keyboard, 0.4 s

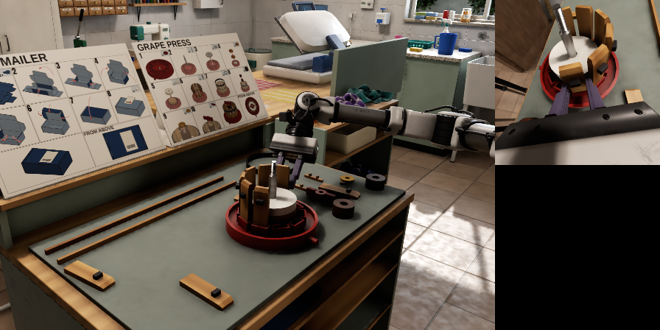R 94 438 979, -30 64 -71, -92 0 38, 31. Base. Camera 1412, 1 37 93, 100 -2 0

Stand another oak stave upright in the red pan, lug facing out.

> r1 z15
